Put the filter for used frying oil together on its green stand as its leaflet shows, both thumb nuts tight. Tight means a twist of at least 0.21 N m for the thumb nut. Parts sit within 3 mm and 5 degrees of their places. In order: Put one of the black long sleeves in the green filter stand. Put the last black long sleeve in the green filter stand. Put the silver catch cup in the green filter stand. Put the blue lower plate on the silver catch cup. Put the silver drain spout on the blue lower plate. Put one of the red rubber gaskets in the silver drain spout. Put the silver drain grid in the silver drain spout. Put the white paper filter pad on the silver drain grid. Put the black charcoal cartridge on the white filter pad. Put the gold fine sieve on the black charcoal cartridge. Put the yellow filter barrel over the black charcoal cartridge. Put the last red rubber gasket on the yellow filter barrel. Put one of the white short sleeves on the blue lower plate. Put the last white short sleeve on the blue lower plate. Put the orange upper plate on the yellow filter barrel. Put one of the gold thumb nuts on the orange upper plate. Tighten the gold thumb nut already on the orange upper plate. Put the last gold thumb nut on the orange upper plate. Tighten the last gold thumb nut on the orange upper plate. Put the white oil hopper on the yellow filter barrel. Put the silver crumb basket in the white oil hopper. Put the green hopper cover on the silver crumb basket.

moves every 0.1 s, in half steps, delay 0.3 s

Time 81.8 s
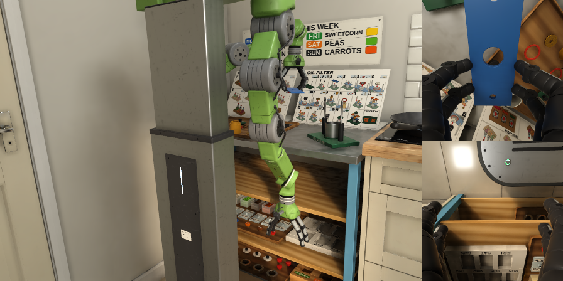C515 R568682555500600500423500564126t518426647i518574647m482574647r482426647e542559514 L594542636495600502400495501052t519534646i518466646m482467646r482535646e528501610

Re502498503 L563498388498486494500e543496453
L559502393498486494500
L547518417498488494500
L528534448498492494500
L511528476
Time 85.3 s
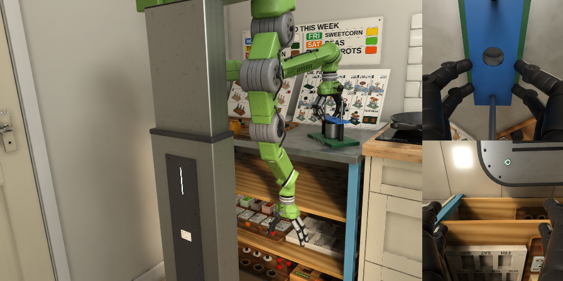C515 R568682555500600500423500564126t518426647i518574647m482574647r482426647e542559514 L620570596502600499402502482052t519534646i518466646m482467646r482535646e543516593

L494500502
hold
hold
hold
Lt500485496i500521494m500521495r500479495
Lt500496499i500505499m500505499r500495499
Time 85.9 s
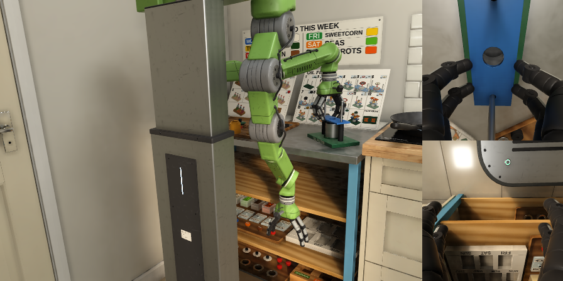C515 R568682555500600500423500564126t518426647i518574647m482574647r482426647e542559514 L620570596502600499402502482052t519534646i518466646m482467646r482535646e542517593

Lt500501500i500499500m500499500r500501500
Lt500501500i500499500m500499500r500501500
Lt500502500i500499500m500499500r500502500
Lt500502500i500498500m500498500r500502500
Lt500506500i500494500m500493500r500506500
Lm500493500
Lm500495500r500503500
hold
L497490499
L497462499
L497432499r500500501
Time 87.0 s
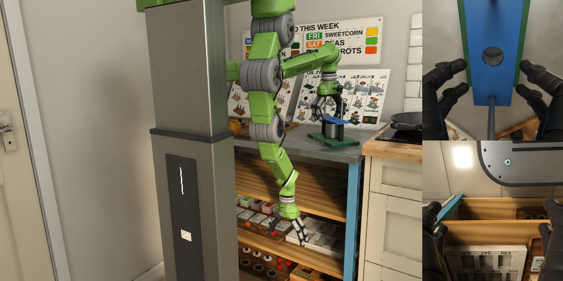C515 R568682555500600500423500564126t518426647i518574647m482574647r482426647e542559514 L620570596502600499402502482067t519542646i518459646m482458647r482542646e542517593

L497404499
L497396499
L497406499
L497434499
L497466499
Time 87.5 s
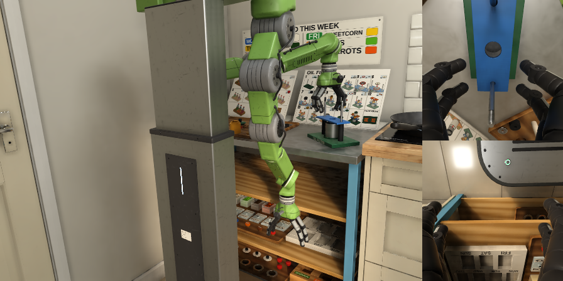C515 R568682555500600500423500564126t518426647i518574647m482574647r482426647e542559514 L620561596502600499402502482068t519542646i518458646m482458646r482542646e543510593

hold
L496498500
hold
Lt500500501i500499501r500501500
Lt500506502i500494502m500494501r500506501
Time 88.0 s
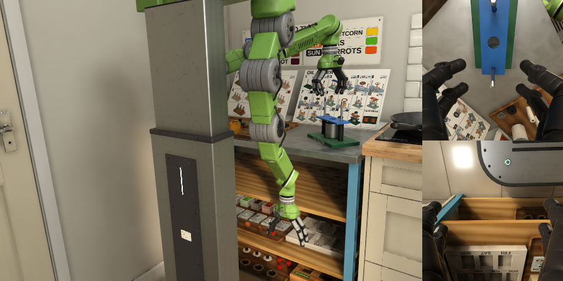C515 R568682555500600500423500564126t518426647i518574647m482574647r482426647e542559514 L620544596502600499402502482068t519542646i518458646m482458646r482542647e544500593

Lt500517503i500483503m500483503r500517502
Lt499523501i500474501m500474501r500526501
Lt499526498i500475498m500475498r500525498
Lt500515497
Lt500508498m500493498r500507498
hold
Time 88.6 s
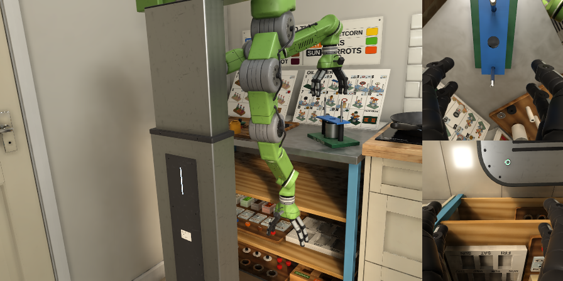C515 R568682555500600500423500564126t518426647i518574647m482574647r482426647e542559514 L620544596502600499402502482110t518562649i518437649m482437649r482563649e544500593

Lt500501500m500499500
hold
L495500503t500494500i500504500m500505500r500495500
L487502513t500488500i500510500m500511500r500490500e494512506
L477504527t500488500i500512500m500512500r500488500e486516511
L468504540503502501500t500490500i500511500m500511500r500488500e479518516
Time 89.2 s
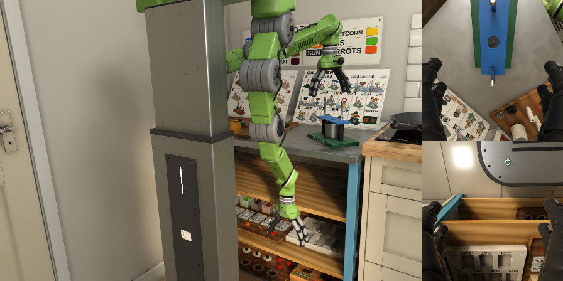C515 R568682555500600500423500564126t518426647i518574647m482574647r482426647e542559514 L620544596502600499402502482126t518575646i518426646m482426646r482574646e544500593

L459506550t500494500i500511500m500512500r500488500e473520520
L449512564504504502500t500495500i500512500m500512500r500488500e464526526
Re500498500 L438516578504504502500t500495500i500512500m500512500r500488500e457532530
L436516585506502501500t500494500i500512499m500512497r500488497e453528530
L434516586506502501500t500493500i500512493m500512492r500488492e450520530
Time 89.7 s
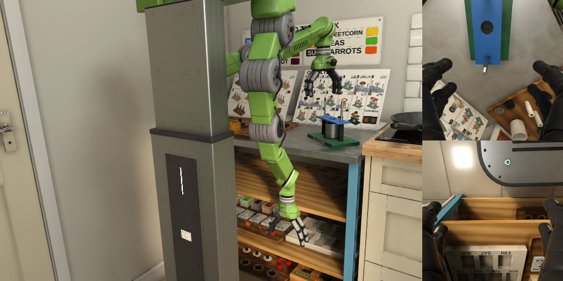C515 R568682555500600500423500564126t518426647i518574647m482574647r482426647e542559514 L614545604502600500401502483101t518559647i518442647m482443647r482557647e539504596

L432516587507504503500t500492500i500512488m500513487r500487486e452516529
L432518587t500491498i500512486m500512487r500489487e454514528
L432518587505502504500t500490493i500511490m500510491r500490491
L432516587507502503500t500490490i500510495m500510496r500490497
L434516586506504501500t500490487i500509498m500510499r500490499
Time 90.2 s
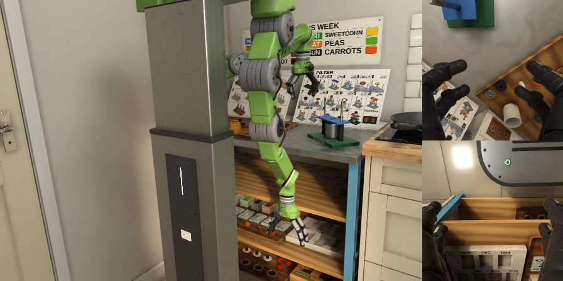C515 R568682555500600500423500563126t518426647i518574647m482574647r482426647e542559515 L598550625502600504401502486071t518549647i518462640m482463639r482537639e526511604

L434516586506504501500t500489490i500506500m500505500r500495500
L434518586506504501500t500491494i500505500m500505500r500495500
L434516586507502503500t500493498i500505500m500504500r500496500
L434516586507502503500t500494500
L434516586506502501500t500494500
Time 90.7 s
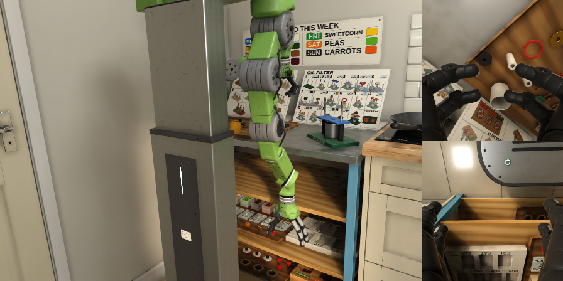C515 R568682555500600500423500564126t518426647i518574647m482574647r482426647e542559515 L583554646501600508401502489042t518534634i518476631m482477631r482523631e515517611

L435518583506504501500t500494500
L435518583506504501500t500495500
L433516584506504501500t500499499i500504499m500503499r500496499
L434514586507502500500t500500499i500501500m500501500r500499500
L434514586508502502500t500499500m500499500r500501500
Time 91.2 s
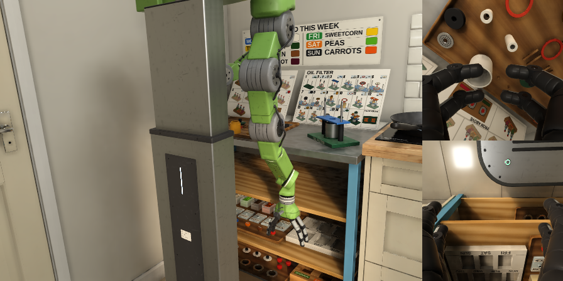C515 R568682555500600500423500564126t518426647i518574647m482574647r482426647e542559515 L566558668500599512400501492025t518522631i518481631m482482631r482518630e508523617

L436516585507504500500i500498500m500499500
L436516585507504500500
L435516583507502500500i500499500
L435514583507502500500
L436516585507504500500
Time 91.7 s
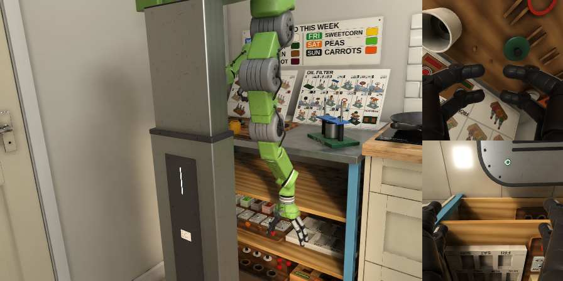C515 R568682555500600500423500564126t518426647i518574647m482574647r482426647e542559515 L548563693500599517400501495020t518519630i518483630m482482630r482518630e502528626

L436516585507504500500
L437516583507502500500
L440514580507502500500
L446512568506502501500
L462508548506502501500
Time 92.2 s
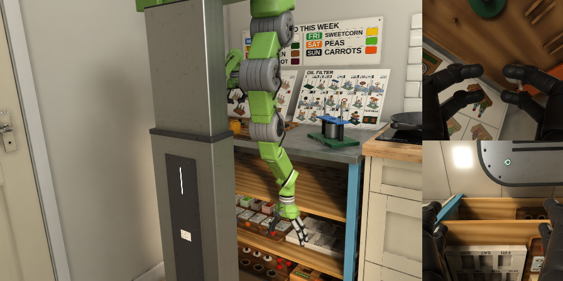C515 R567682555500600500423500564126t518426647i518574647m482574647r482426647e542559515 L531568715500598521400501499020t518518631i518482630m482482630r482518630e497530636

L478504529
L484502520
L486500516503500501500
L494498509
L498500501
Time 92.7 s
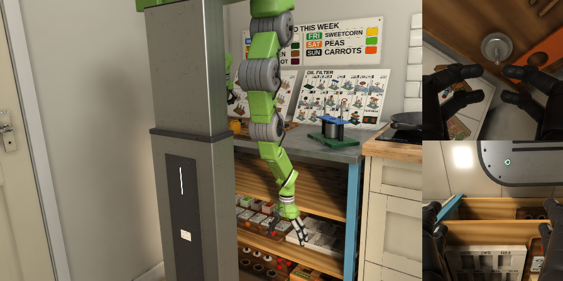C515 R567682555500600500423500564126t518426647i518574647m482574647r482426647e542559515 L519571731500597524400500500020t518518631i518482630m482482630r482518630e494528645

hold
hold
hold
hold
L502498496
hold
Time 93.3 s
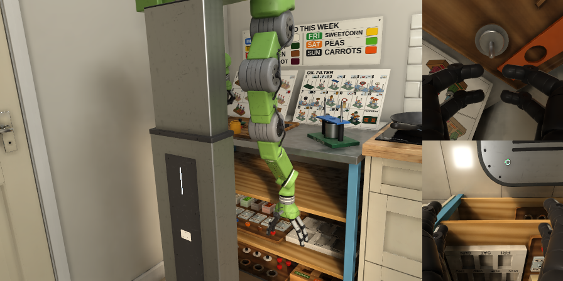C515 R567682555500600500423500564126t518426647i518574647m482574647r482426647e542559515 L517572734500597525400500500020t518518631i518482630m482482630r482518630e493528647

L502496496
hold
hold
L498502497
L498518497
L498536497
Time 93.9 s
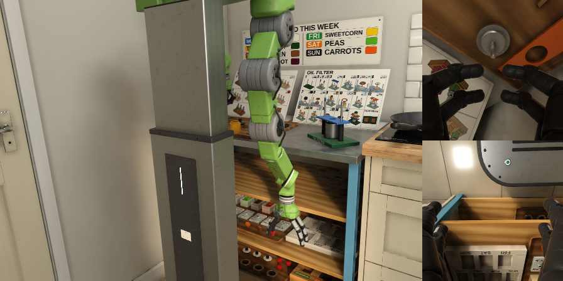C515 R567682555500600500423500564126t518426647i518574647m482574647r482426647e542559515 L518571734500597526400500500020t518518631i518482630m482482630r482518630e493528646

L501542497
L501536497
L501520497
hold
L499498498
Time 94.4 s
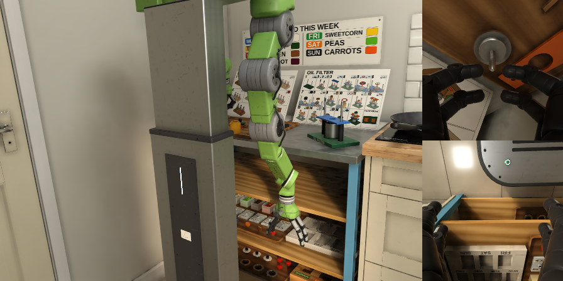C515 R567682555500600500423500564126t518426647i518574647m482574647r482426647e542559515 L517579733500597525400500500020t518518631i518482630m482482630r482518630e493530646

Lt500497500i500502500m500502500r500497500
Lt500495500i500505500m500505500r500495500
Lt500495500
Lt500496500i500505500m500505500r500495500
Lt500497500i500505500m500505500r500495500
Lt500497500i500505500m500505500r500495500
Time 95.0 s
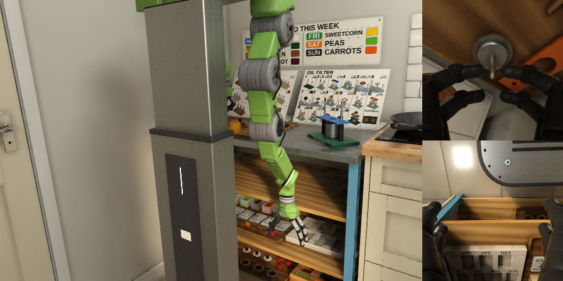C515 R567682555500600500423500564126t518426647i518574647m482574647r482426647e542559515 L517581733500597525400500500016t518515631i518484630m482484630r482516630e493532645

Lt500497500i500505500m500505500r500495500
Lt500501500i500499500m500505500r500495500
Lm500505500r500495500
Lt500498499i500504498m500502499r500498499
Lt500494497i500509496m500505496r500495496
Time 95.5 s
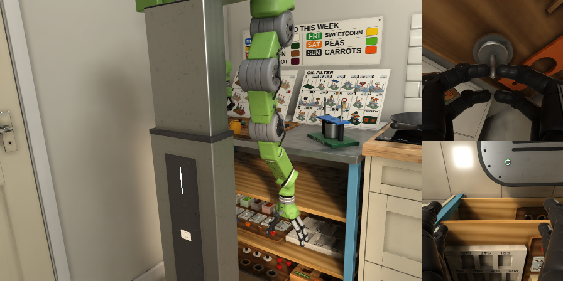C515 R567682555500600500423500564126t518426647i518574647m482574647r482426647e542559515 L518581733500597525400500500005t518511631i518489631m482491630r482510631e493532645

Lt500492496i500513494m500509493r500491493
hold
Lt500493496r500491495
hold
hold
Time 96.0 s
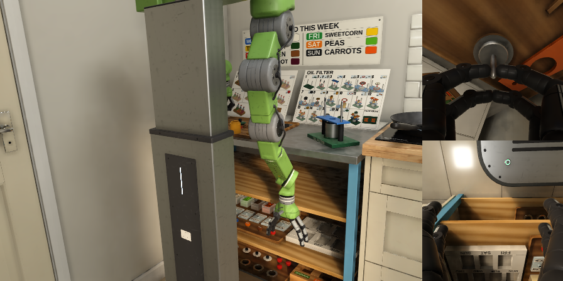C515 R567682555500600500423500564126t518426647i518574647m482574647r482426647e542559515 L517581733500597525400500500003t518510631i518491630m482494629r482506630e493532645

L501476497
L502450496e502488503
L508420487e507480503
L518406472
L537412447
L554432422
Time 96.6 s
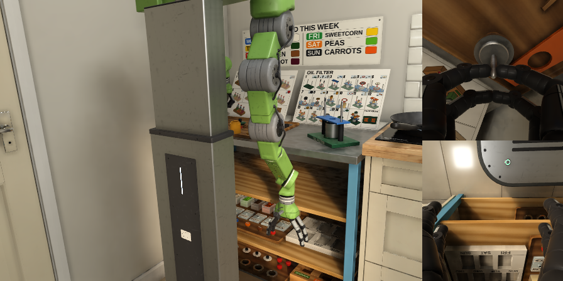C515 R567682555500600500423500564126t518426647i518574647m482574647r482426647e542559515 L518576733500597526400500500003t518510631i518491631m482494629r482506630e493531646

L568454406
L573466400
L574474397
L574474397
L572474398
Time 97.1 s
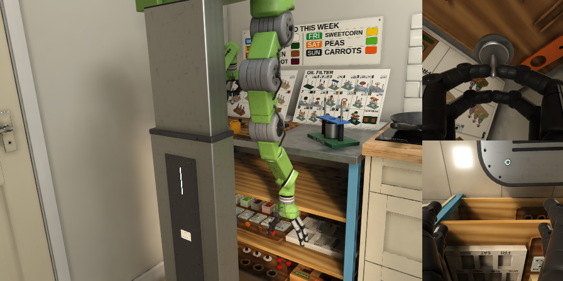C515 R567682555500600500423500564126t518426647i518574647m482574647r482426647e542558515 L528557719500596527400500500003t518510631i518491631m482494629r482506630e497526638

L573474400
L573476400
L572476398
L572474398e524480460
L574474397499502498500
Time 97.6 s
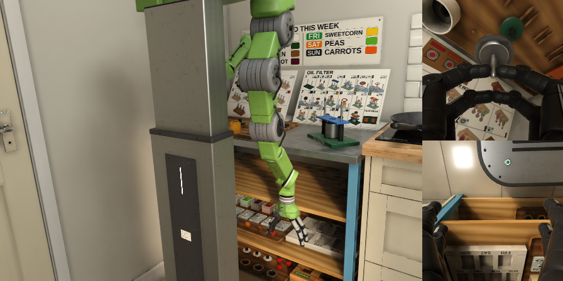C515 R568682555500600500423500564126t518426647i518574647m482574647r482426647e542558515 L547551693500596527400500500003t518510631i518491631m482494629r482506630e503524624

L572474398
L572476398
L572474398
L572476398
L572476398
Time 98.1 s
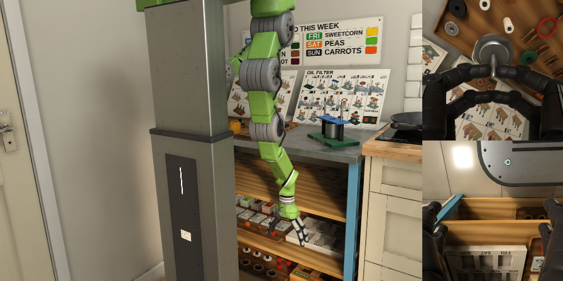C515 R568682555500600500423500564126t518426647i518574647m482574647r482426647e542559515 L567544668500596527400500501003t518510631i518491631m482494629r482506630e509518613

L572480398
L571482399e549470466
L571486399e552474466
Re498502497 L571488399
L572492398
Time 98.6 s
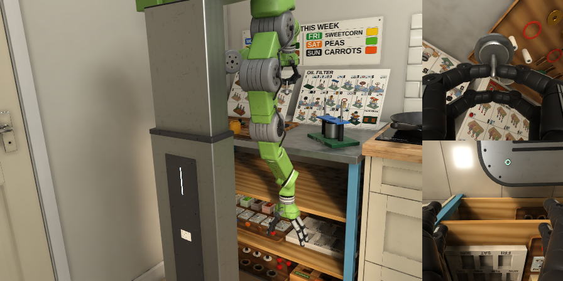C515 R568682555500600500423500564126t518426647i518574647m482574647r482426647e542559515 L588538639500596527400500501003t518510631i518491631m482494629r482506630e518508604

L572496398
L572496398499500498500e563478457
L572506401e564486456
L568520406e559492455
L552554426
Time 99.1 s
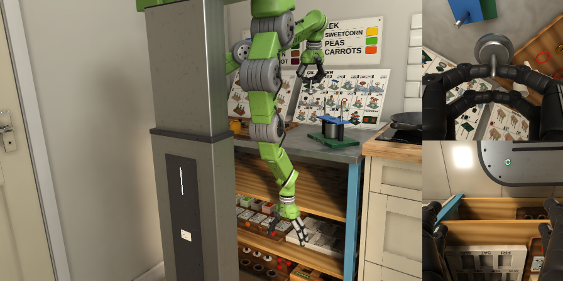C515 R568682555500600500423500564126t518426647i518574647m482574647r482426647e542559514 L607536613499596527400499501003t518510631i518491631m482494629r482506630e533500594

L536582448
L515588476
L503570493
L497542502
hold
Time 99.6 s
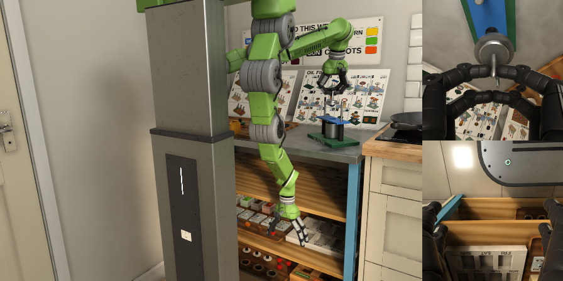C515 R568682555500600500423500563126t518426647i518574647m482574647r482426647e542559514 L622549594499596526400499500003t518510631i518491631m482494629r482506630e546500584

hold
hold
L497498499
hold
L496498500
L494498502
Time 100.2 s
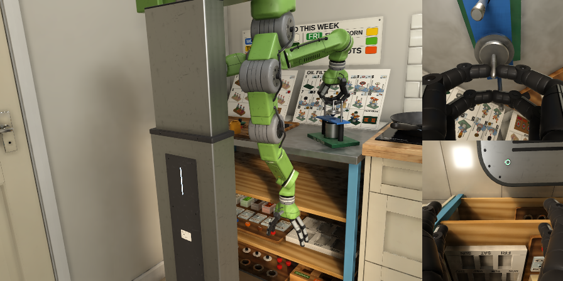C515 R568682555500600500423500564126t518426647i518574647m482574647r482426647e542559514 L622556594500597526400500501003t518510631i518491631m482494629r482506630e546507584

L494498502
hold
hold
L496504500503500498500
L496510500504500495500
L496518500
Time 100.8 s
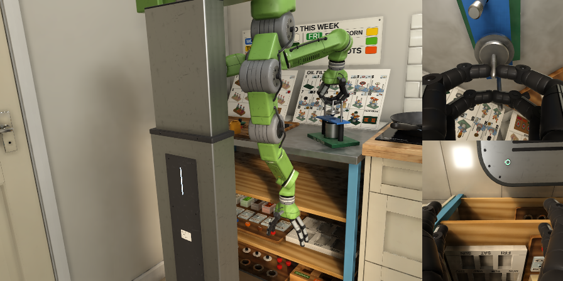C515 R568682555500600500423500564126t518426647i518574647m482574647r482426647e542559514 L622556594500597526400500501003t518510631i518491631m482494629r482506630e545507584

L497520499
L497520499
L498518501
L498510501
L497502499
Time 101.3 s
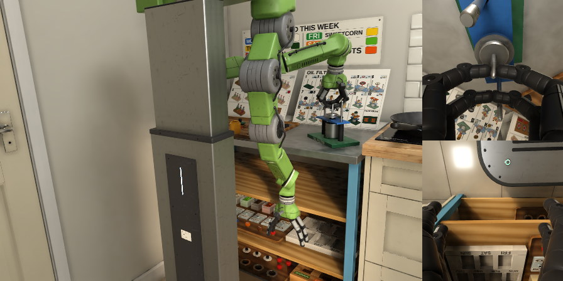C515 R568682555500600500423500564126t518426647i518574647m482574647r482426647e542559514 L622560594502596528400502501003t518510631i518491631m482494629r482506630e544510584

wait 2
L497500499t500496498i500506497m500504498r500495498
Lt500501500i500501500m500501500r500499500
Li500499500m500499500r500501500
Lt500502500i500498500m500498500r500502500
Lt500502500i500498500m500498500r500502500
Lt500503500i500497500m500497500r500503500
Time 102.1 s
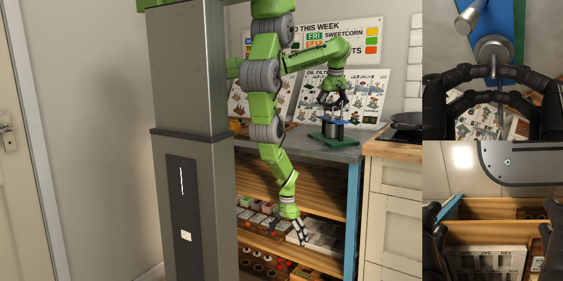C515 R568682555500600500423500564126t518426647i518574647m482574647r482426647e542559514 L622562594502596528400502501004t518511631i518491631m482494630r482507630e544512584

Lt500507500i500493500m500491500r500509500
Lt500505500m500491500r500509500
hold
Lm500496501
hold
hold
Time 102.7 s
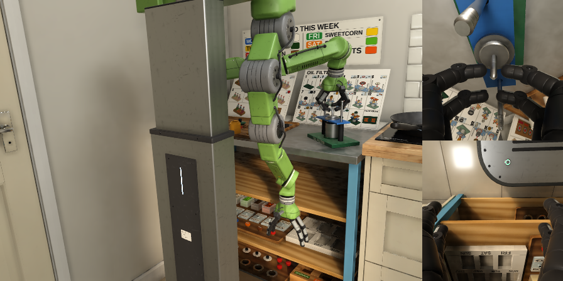C515 R568682555500600500423500564126t518426647i518574647m482574647r482426647e542559514 L622562594502596528400502501015t518517631i518485631m482488630r482513630e544512584

L497486499
L497466499
L494444502
L489426505e499464503
L469434522497504499500e483484514
L436460549494508502500e451516532
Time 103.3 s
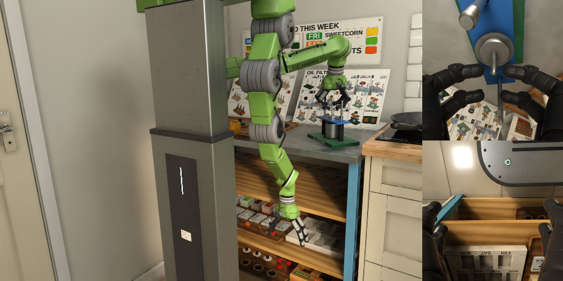C515 R568682555500600500423500564126t518426647i518574647m482574647r482426647e542559514 L622559594502596528400502501020t518518631i518482631m482482631r482518630e544510584

Re501500502 L410494570491512504500t500504500i500495500m500495500r500505501e426532543
L402510577488512503500t500510501i500489500m500490500r500511501e417532544
Re501502502 L403524575489514505500t500512500i500488500m500488500r500513500e416528543
L405536571489514505500
L410548568489512505500
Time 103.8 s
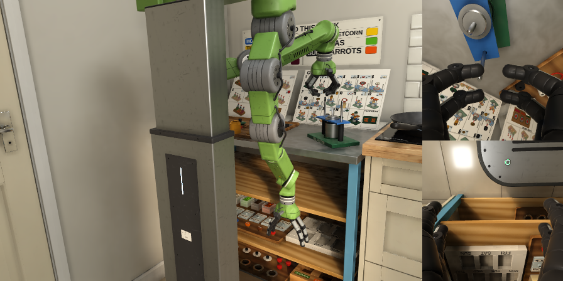C515 R568682555500600500423500563126t518426647i518574647m482574647r482426647e542559514 L611548602504597524400503506022t518519631i518481631m482481631r482518630e535510589

L413556568490512507500
L415560567492512505500
L415560567492512505500
L412560566490514507500
L414558565489514505500
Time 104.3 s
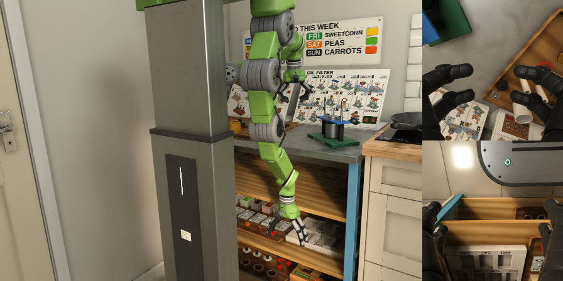C515 R568682555500600500423500564126t518426647i518574647m482574647r482426647e542559515 L590556619505599514401503517045t518531631i518470631m482470631r482531631e513520598

L417556563491512504500
L422554560492512505500
L434546550493510504500
L452532536495506503500
L473518520499504503500
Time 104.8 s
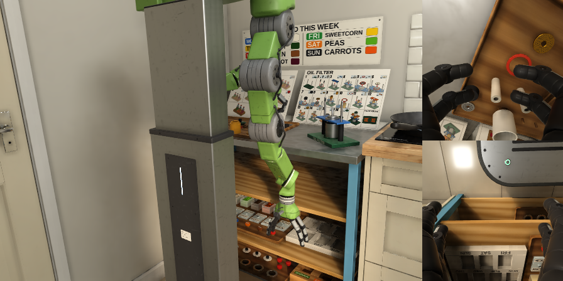C515 R568682555500600500423500564126t518426647i518574647m482574647r482426647e542559514 L566572637503600504404501529046t518531631i518469631m482469631r482531630e498531602

L488506508501502502500
hold
hold
hold
hold
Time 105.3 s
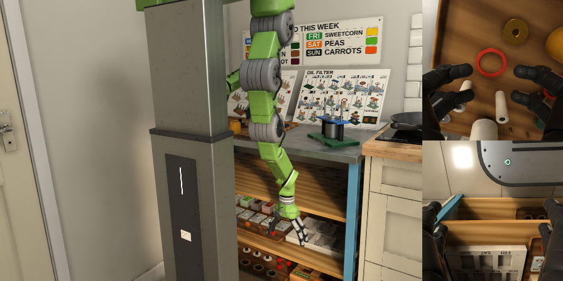C515 R568682555500600500423500564126t518426647i518574647m482574647r482426647e542559514 L555580646501600500406501535046t518531631i518469631m482469631r482531630e493535603

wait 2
L502498499
hold
L499500498
hold
L497502499
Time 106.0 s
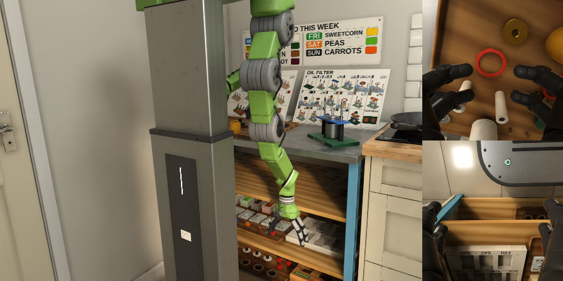C515 R568682555500600500423500564126t518426647i518574647m482574647r482426647e542559514 L556580645500600500406500535046t518531631i518469631m482469631r482531630e493534603

L499522498
L501544497
L501554497
L501550497
L499542498e498526497
